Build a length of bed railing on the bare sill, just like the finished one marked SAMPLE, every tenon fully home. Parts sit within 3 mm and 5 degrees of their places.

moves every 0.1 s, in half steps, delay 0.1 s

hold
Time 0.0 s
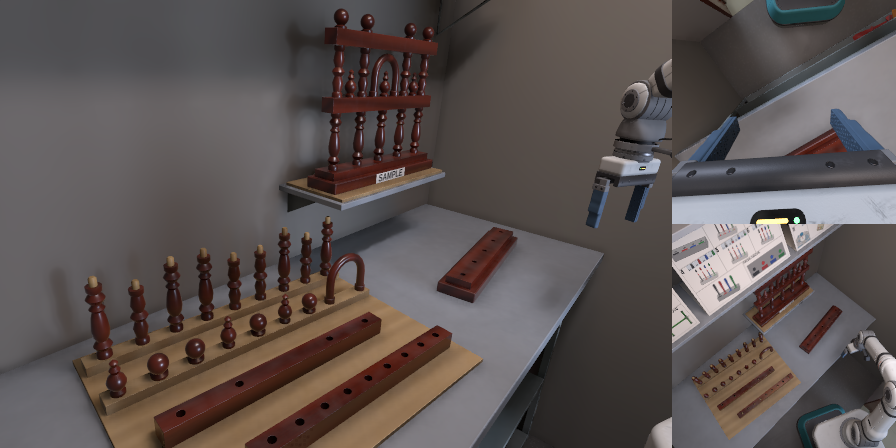C521 R640569445500600500409500459110e645459368

E493497
E478491
E466486
E468486
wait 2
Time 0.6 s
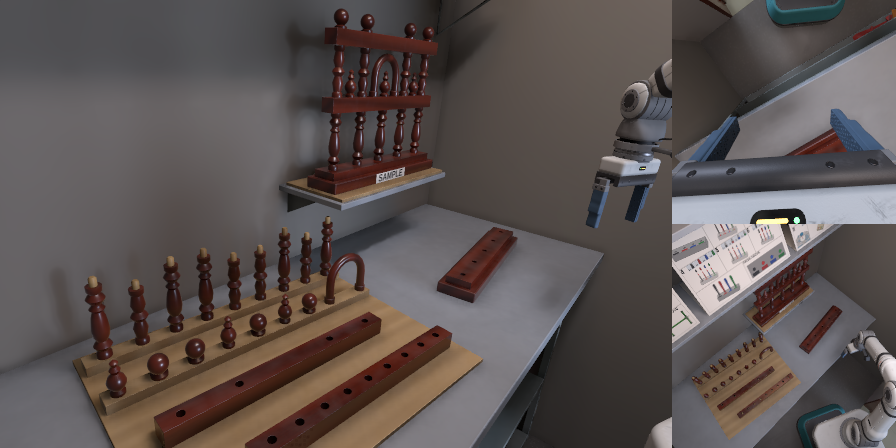C521 R640569445500600500409500459110e645459368

hold
hold
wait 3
B503500504
B510500513
B519501527
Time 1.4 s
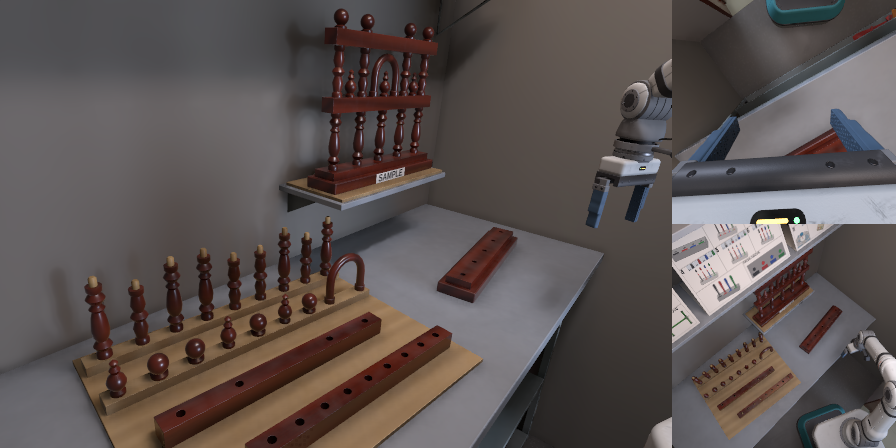C521 R640569445500600500409500459110e645459368

R497502503 B529501543
B537502557
R497500501 B543503570
B547504580
R498500499 B550505586
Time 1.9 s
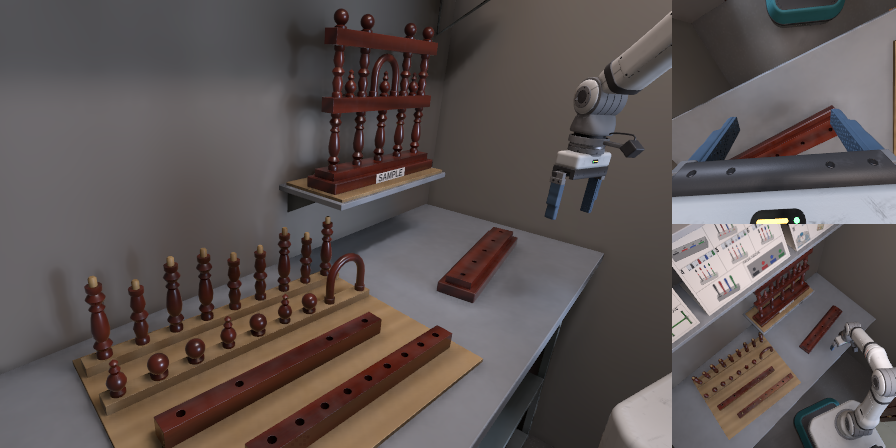C521 R621569457500600500413500450110e633459380

B551507587
B548508586
B542509578
B539513555
B529513537
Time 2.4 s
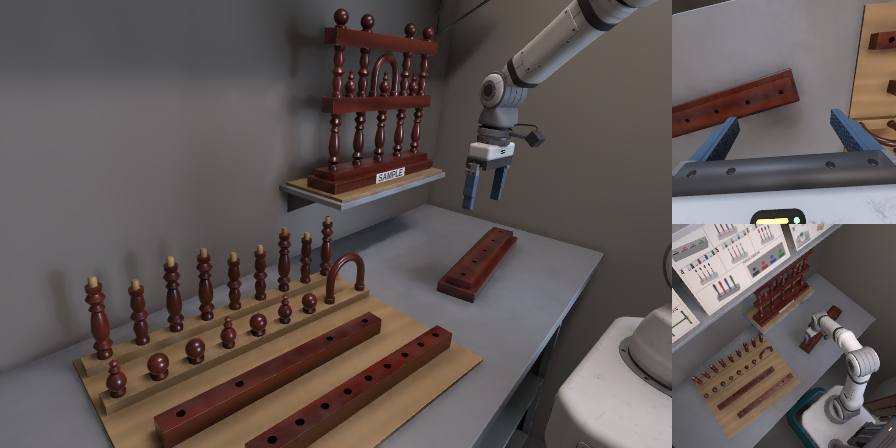C521 R578569467500600500429500430110e609459397

B517513522
R507496499 B507516499
R504498499
hold
hold
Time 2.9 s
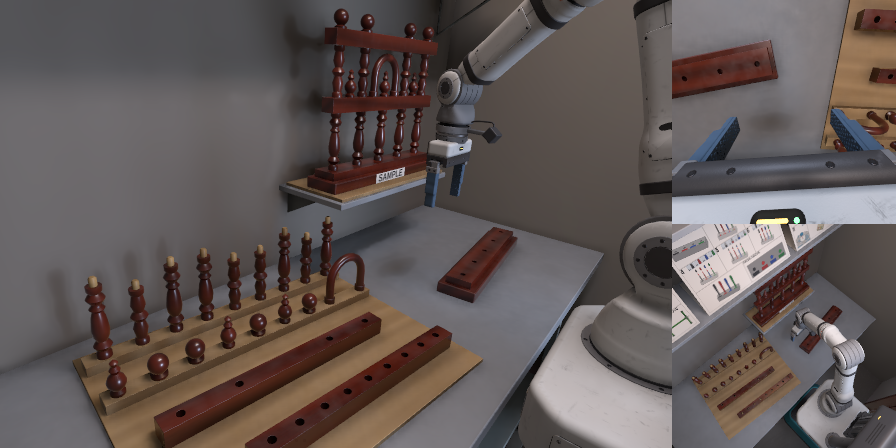C521 R562569470501600500436500423110e599459402

hold
hold
hold
hold
hold
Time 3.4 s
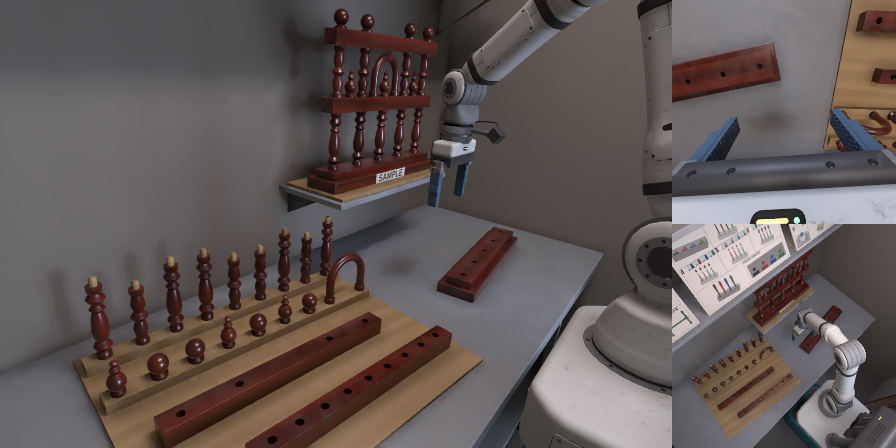C521 R563569470500600500435500424110e600459402

R484500491501500501460 B500500500
R461500481501498501460
R432502467503496503460
R410504457503496506460
R394504448504496507460
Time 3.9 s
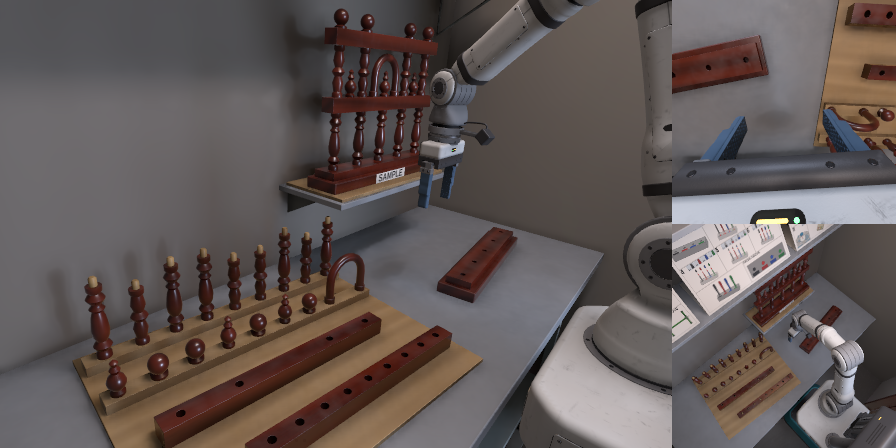C521 R553570465499600501436500423087e598459400

R383504441505496509462
R377504438505494509500
R377504438505494509500
R379504440505494509500
R376504440504496510500
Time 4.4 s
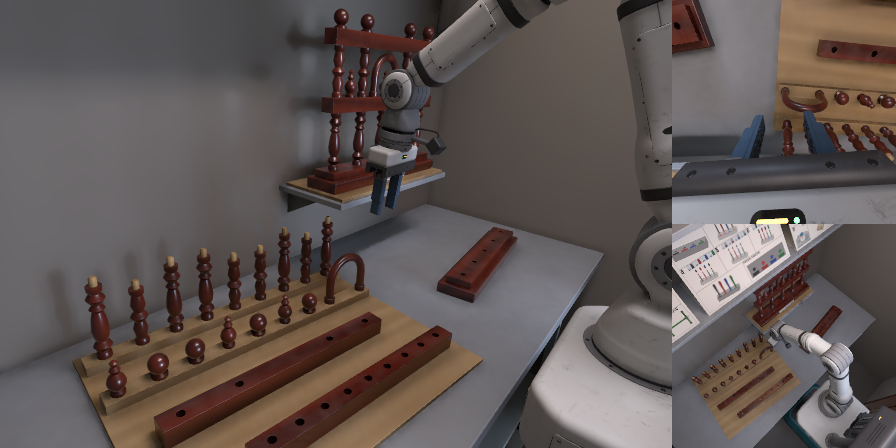C521 R523571450492600506440500420044e589460397

R376504440504496510500
R376504440504494510500
R376504440505494509500
R376502440505494509500
R376502440505494509500
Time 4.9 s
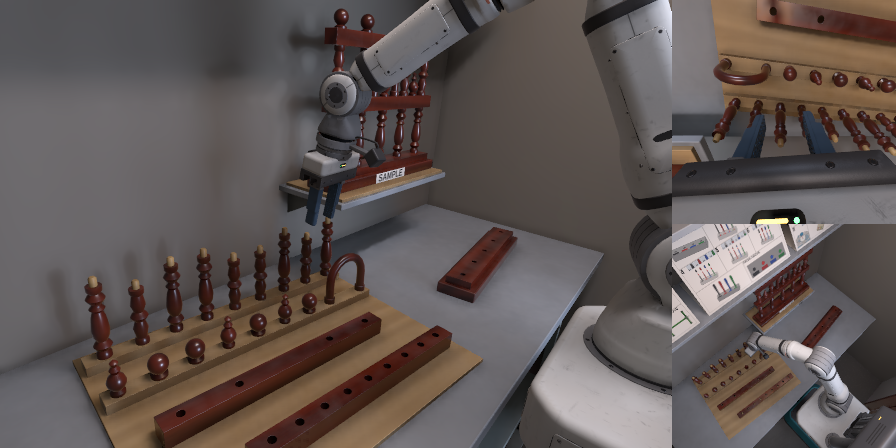C521 R492572434485598510443500418044e574465394

R377504438504494510500
R377504438504496510500
R376504440505496509500
R376502440505494509500
R376504440505494509500
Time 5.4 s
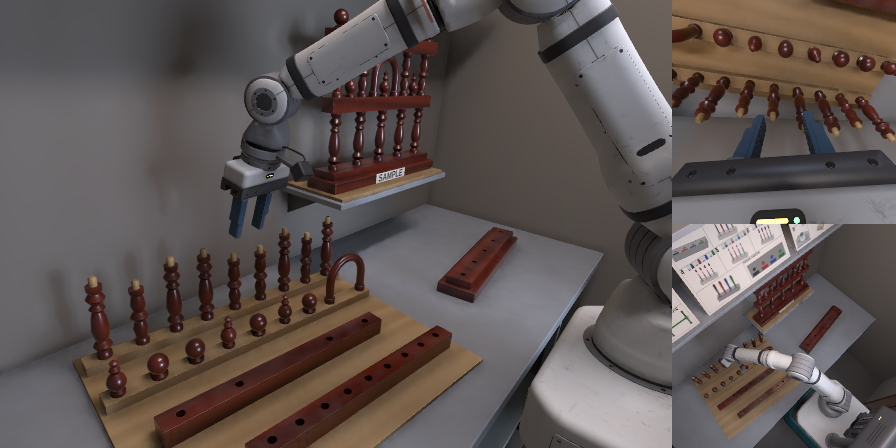C521 R460573419478597513447500415044e556474390

R377502441505494509500
R376504440505494509500
R376504440504496510500
R378504443505496509500
R388504447505496509500
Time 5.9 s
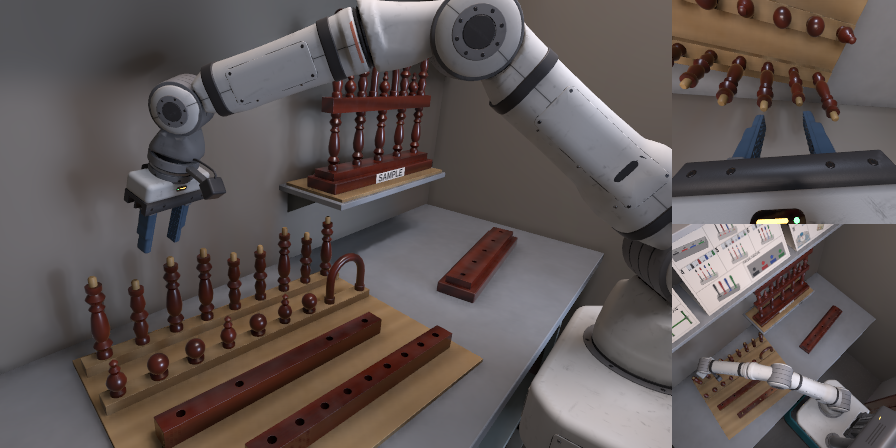C521 R428574403471594516451500413044e537492383

R402508454504496507500
R430510467503496506500
R454512479503496506500
R478506490
hold
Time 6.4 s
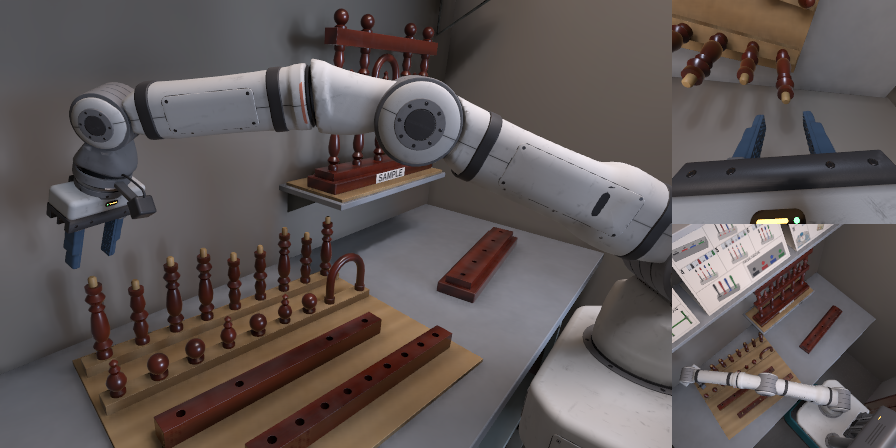C521 R409577394466592518454500411044e523516378

hold
hold
hold
R496518501
R491536502
R494560503
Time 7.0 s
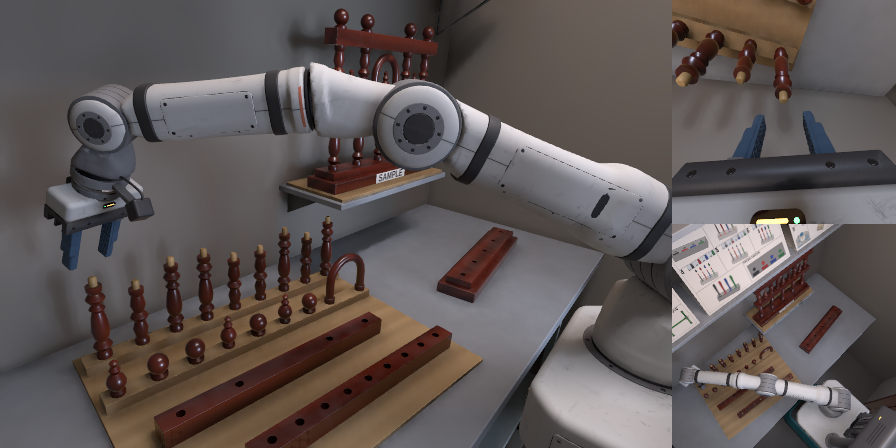C521 R409577394465592518454500411044e522518378

R497568503
R501572501
R500570500
R500558500
R501540499
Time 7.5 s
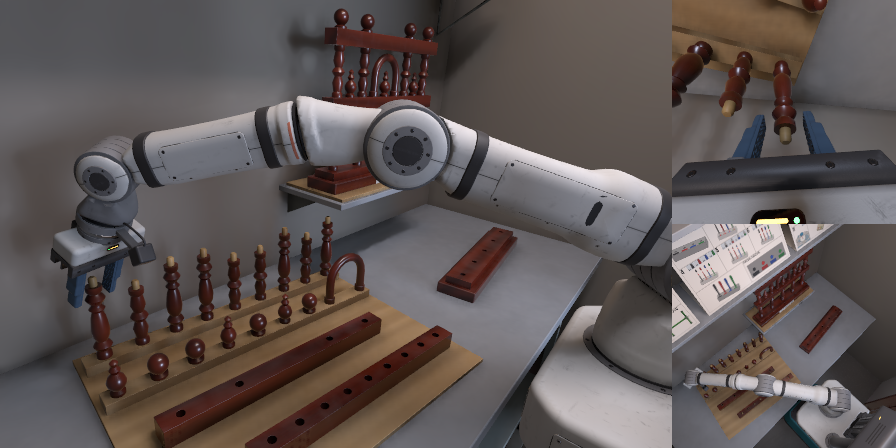C521 R408595394466592518454500411044e520524378

R501520499
hold
hold
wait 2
R500500500500500500460
R500500500500500500460
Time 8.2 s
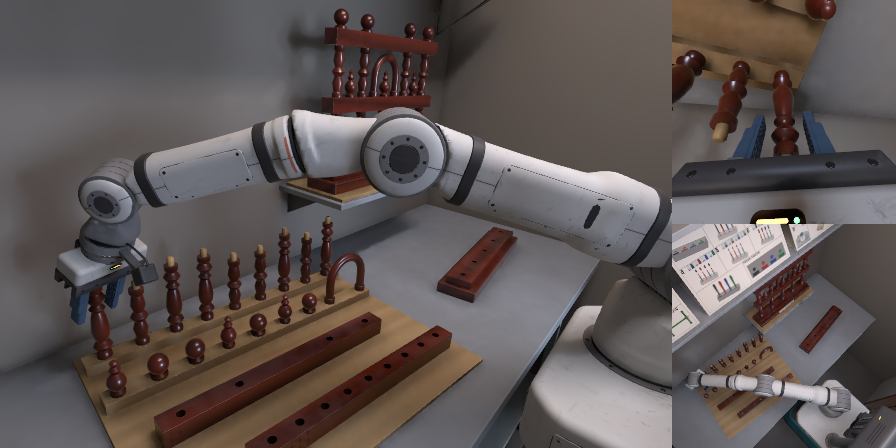C521 R408600394465592518454500411044e519526378

R500500500500500500460
R500498500500500500463
hold
hold
R500490500
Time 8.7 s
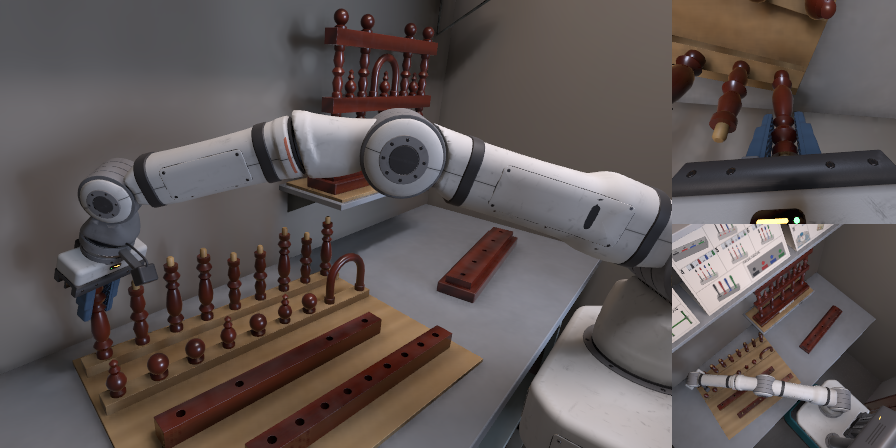C521 R408600394465592518454500411024e519526378

R500472500
R500466500
hold
R501496499
hold
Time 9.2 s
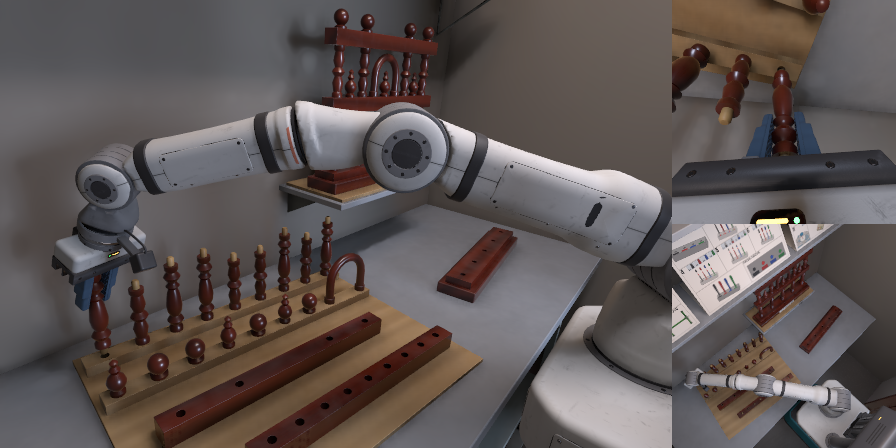C521 R408595394465592518454500411024e520524378

hold
hold
R500480500
R501454501
R501420501
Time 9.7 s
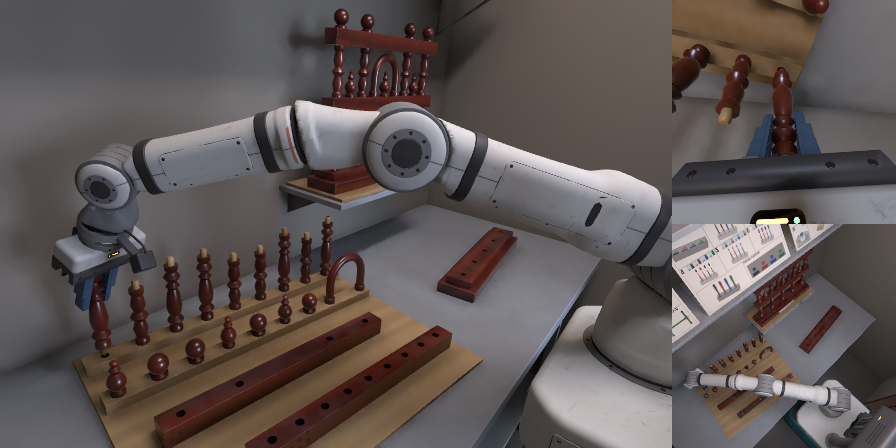C521 R408594394466592518454500411024e520524378

R503396500
R507378502500502500500
R518374508500504500500
R541396522500504500500
R565428536500504500500
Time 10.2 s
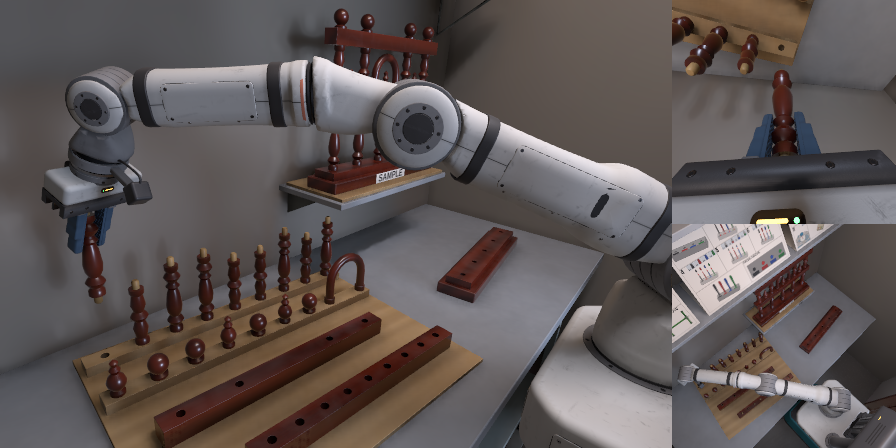C521 R409568395465592518453500412024e523516378

R588456547500506500500
R606480555501506499500
R619498560501506499500
R625508565
R624510566499504499500
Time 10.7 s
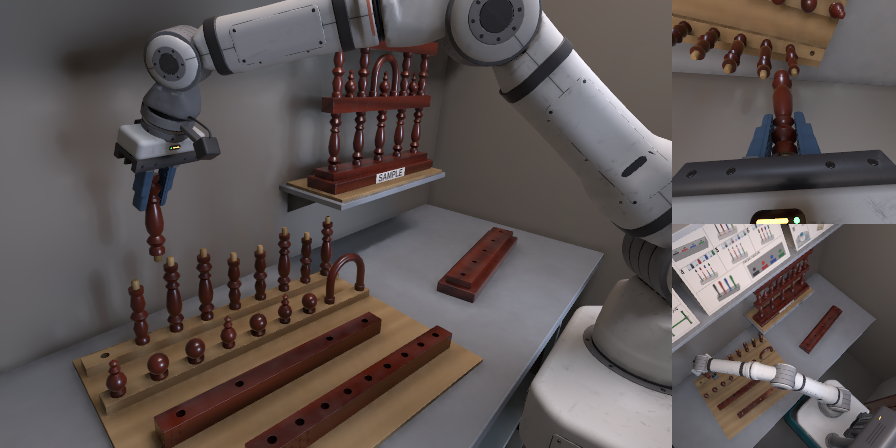C521 R432558407466592520449500414024e543485383

R622512567499506499500
R621512566500506497500
R622512567500506497500
R621512569
R620512570499506499500
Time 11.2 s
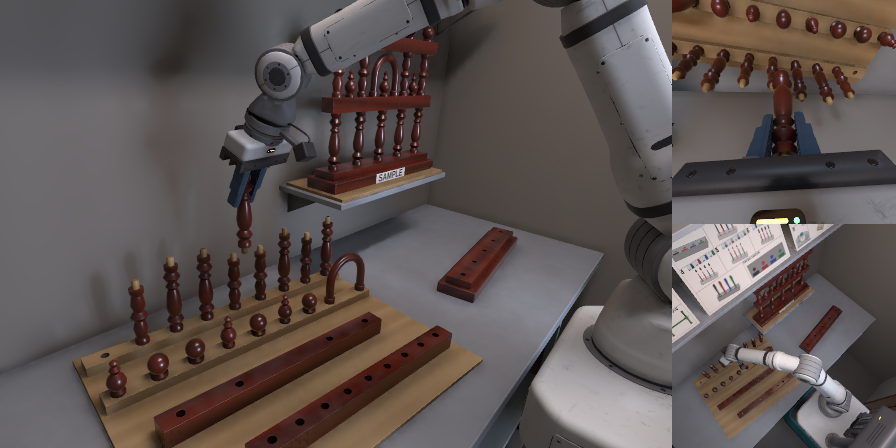C521 R464561424467592521445500416024e565468388

R618512571501506499500
R618512571501506499500
R618512574
R616512576500506500500
R616512576
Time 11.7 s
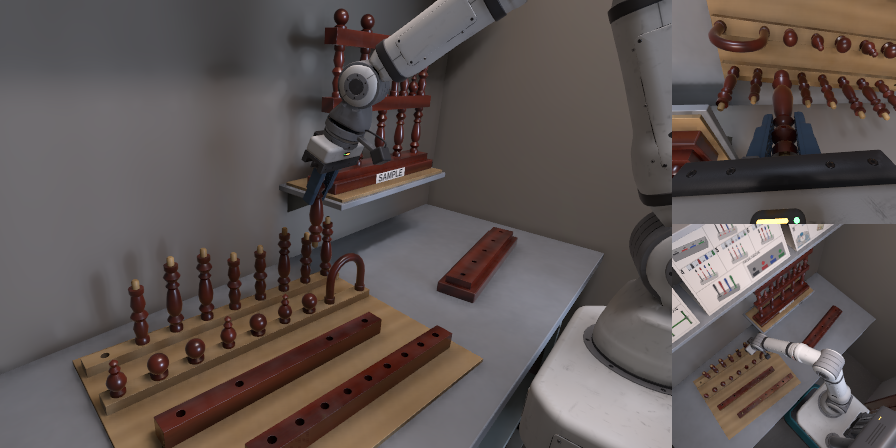C521 R494564442468592523442500418024e583460391

R615510577500506497500
R613510578500506497500
R615512580
R613512581500504500500
R612510582501506499500
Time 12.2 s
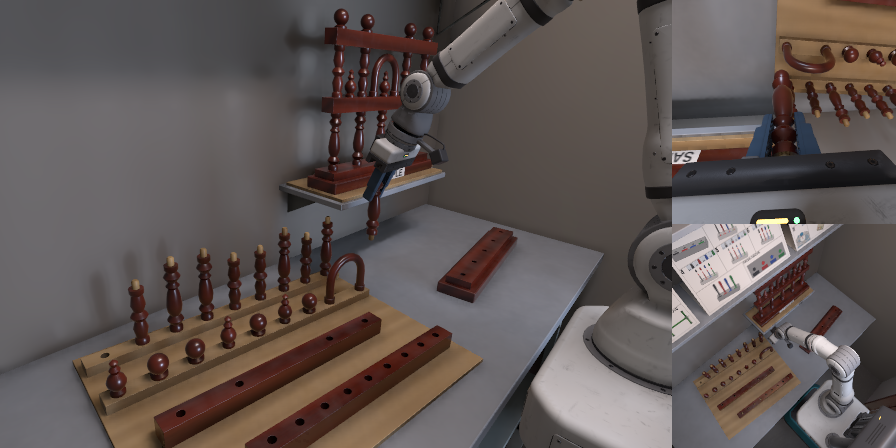C521 R524567462469592523439500421024e595458394

R610512584501506499500
R610512584501506499500
R610512587500506500500
R609510588
R609512588501504499500
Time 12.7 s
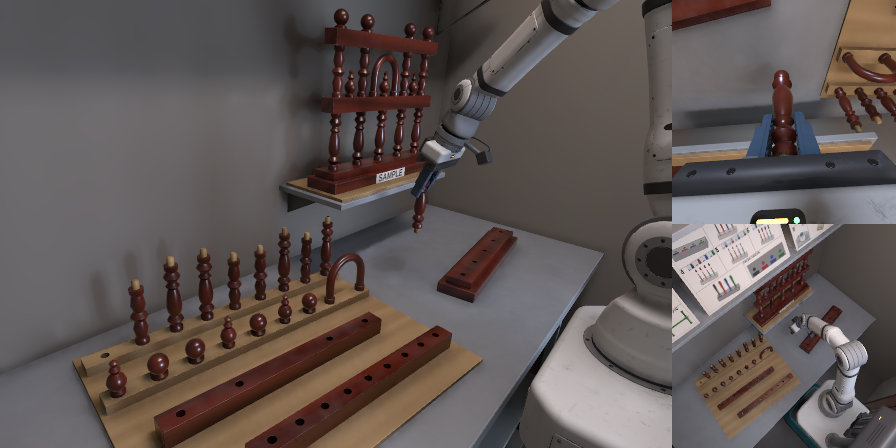C521 R553570483470592525435499424024e602458402

R609512591501506499500
R607512589501506499500
R606510591500506497500
R604510592500506500500
R604510595500506500500
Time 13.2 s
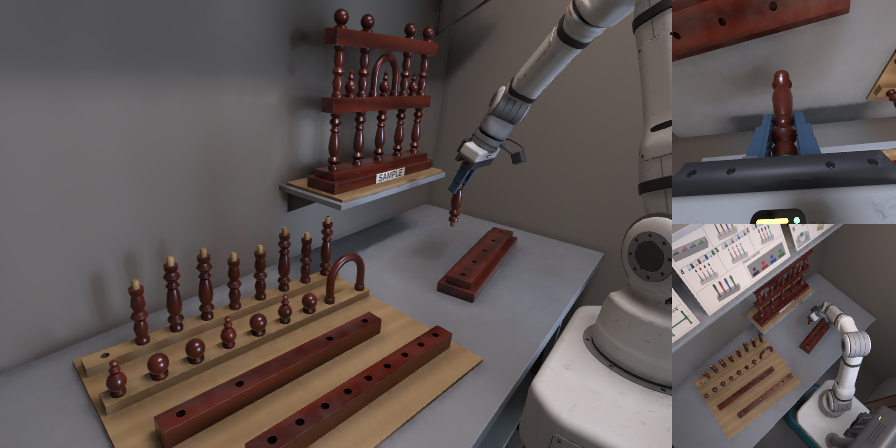C521 R581573506471592526432500427024e609463416

R604512595
R603512593501504499500
R603512593501506499500
R603510593501506499500
R599510592501504499500
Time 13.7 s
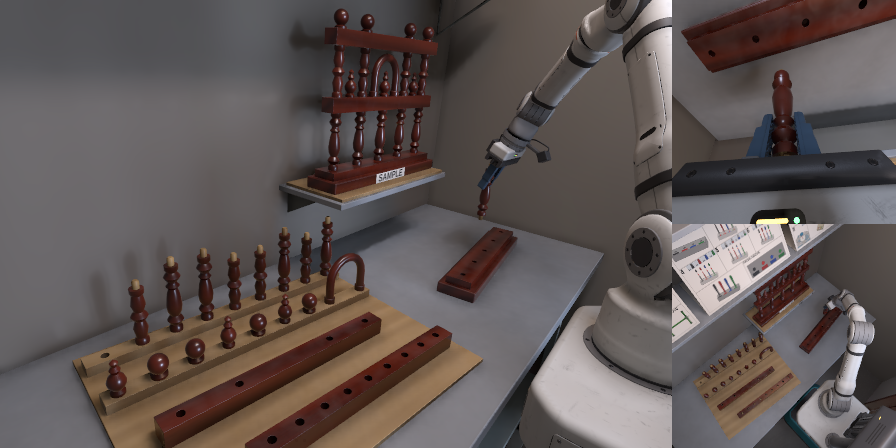C521 R607576529472592527429500430024e619473434

R588512583501504499500
R572514567500504500500
R550516547
R528514526501502499500
R512506511
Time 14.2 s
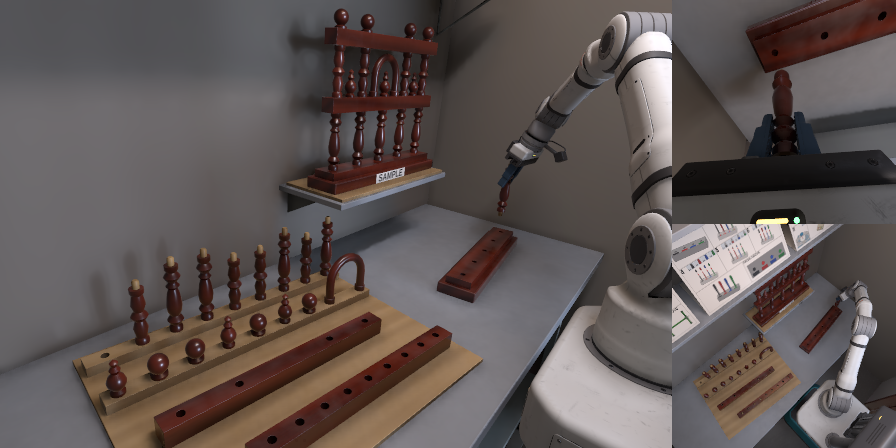C521 R628579548473592528427499432024e628488448

hold
hold
hold
R502508493
R504518486
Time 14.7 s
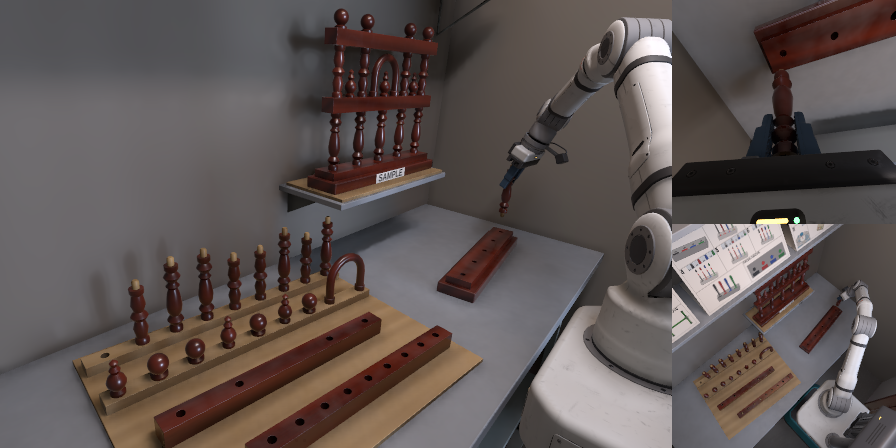C521 R629580550474592529426500432024e629489449

R505526485
R503528489
R500528494
R499530499
R500528500
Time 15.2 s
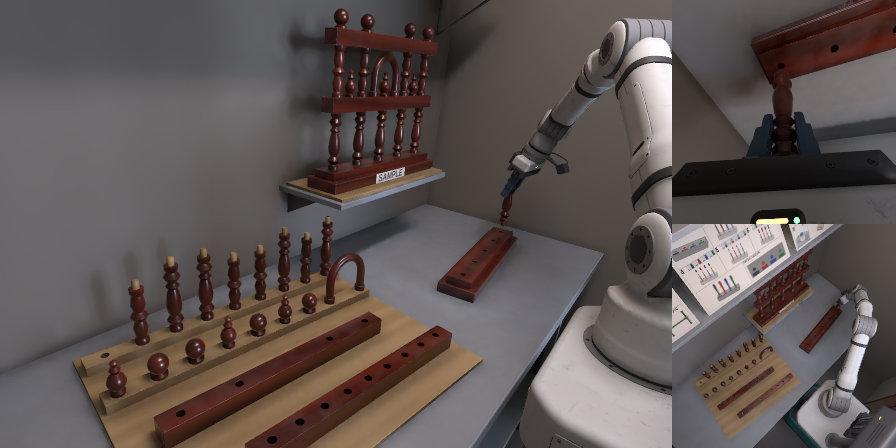C521 R630587547474592529426500432024e630489449

R500526500
R500524500
R500522500
R500522500
R500518500
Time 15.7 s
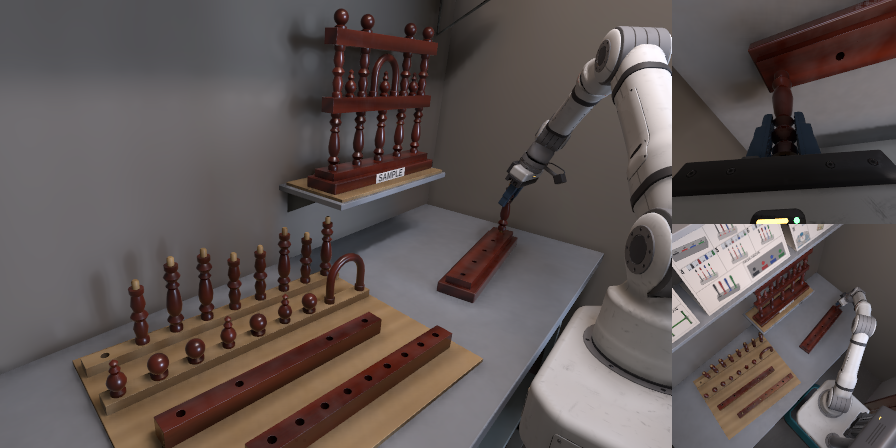C521 R630594547474592529426500432024e630492451

R500512500
hold
hold
R500500500
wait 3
R500500500500500500520
hold
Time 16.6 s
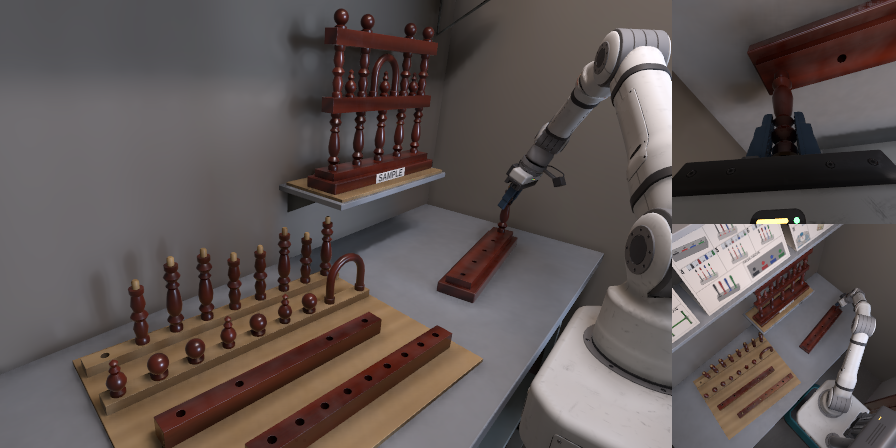C521 R630595547474592529426500432024e630493452

hold
hold
hold
hold
R500494500
R500478500
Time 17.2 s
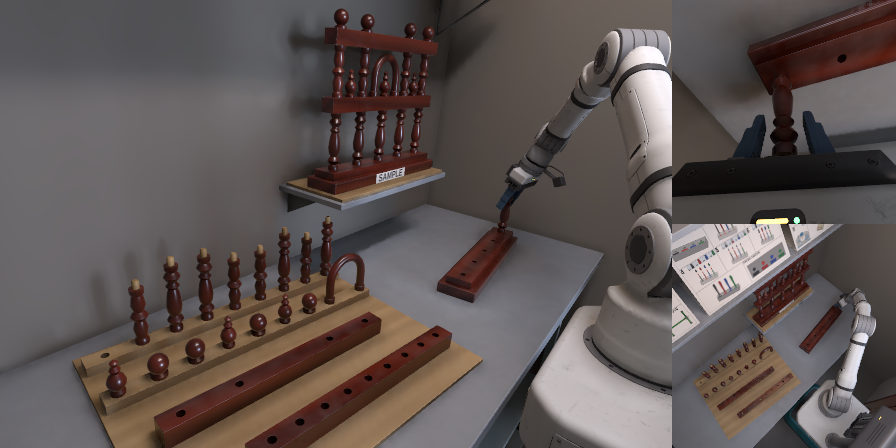C521 R630595547474592529426500432044e630493452

R500454500
R497426497
R488408487497500500500
R465400467496500498500
R438412443497500497500
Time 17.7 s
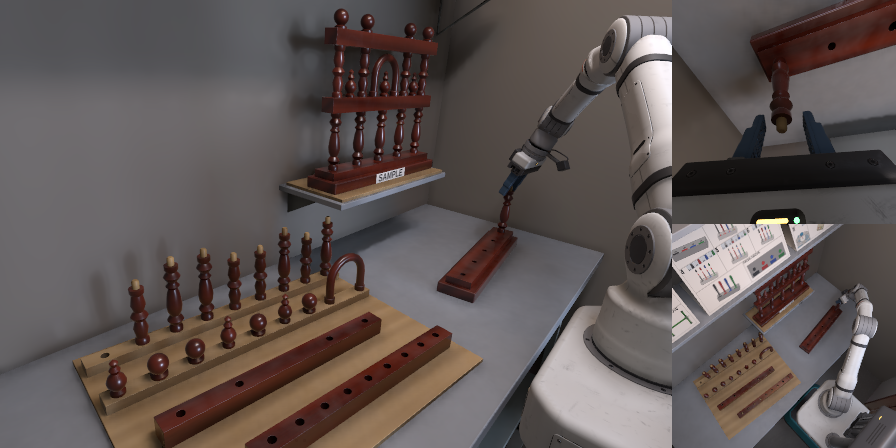C521 R629582546474592528426500432044e629487447

R414444422497500497500
R403476410495500497500
R399498408495500497500
R396504408
R393506408496500498500
